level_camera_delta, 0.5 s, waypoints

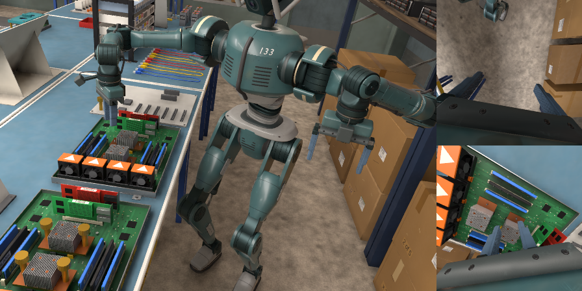R -277 561 1059, 1 100 -1, -58 1 82, 36. L 345 461 773, 0 100 0, 94 0 -34, 110. Base. Camera 679, 6 50 86, 99 -12 0

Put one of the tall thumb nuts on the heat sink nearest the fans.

R443501651500429500500 L500500500500500500500 B500500500
